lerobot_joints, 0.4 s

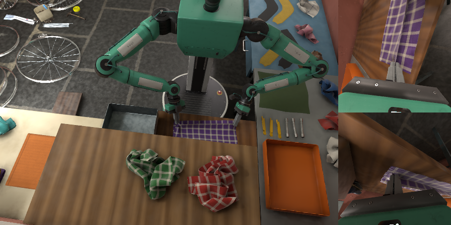R joints 87 39 -122 130 -157 63 -106, 493 -109 31, 58 21 -79, -59 77 -23, 1. L joints 32 67 -73 137 2 -55 0, 461 229 29, 73 -23 -65, -68 -13 -72, 2. Torso joints 581. Base. Camera 1091 -61 1277, -46 -7 -88, -14 99 -1
{"right_j1.pos": 87.1, "right_j2.pos": 38.8, "right_j3.pos": -122.3, "right_j4.pos": 129.6, "right_j5.pos": -157.5, "right_j6.pos": 63.5, "right_j7.pos": -106.1, "right_grip.pos": 1, "left_j1.pos": 32.1, "left_j2.pos": 67.3, "left_j3.pos": -72.5, "left_j4.pos": 136.7, "left_j5.pos": 1.7, "left_j6.pos": -55.0, "left_j7.pos": 0.0, "left_grip.pos": 2, "t1.pos": 580.9, "forward.pos": 0.0, "left.pos": 0.0, "turn_left.pos": 0.0}

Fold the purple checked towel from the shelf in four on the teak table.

{"right_j1.pos": 85.9, "right_j2.pos": 38.7, "right_j3.pos": -122.5, "right_j4.pos": 130.3, "right_j5.pos": -160.2, "right_j6.pos": 65.3, "right_j7.pos": -105.0, "right_grip.pos": 0, "left_j1.pos": 31.2, "left_j2.pos": 67.8, "left_j3.pos": -72.8, "left_j4.pos": 137.8, "left_j5.pos": 1.0, "left_j6.pos": -55.7, "left_j7.pos": 0.3, "left_grip.pos": 1, "t1.pos": 580.9, "forward.pos": 0.0, "left.pos": 0.1, "turn_left.pos": 0.0}
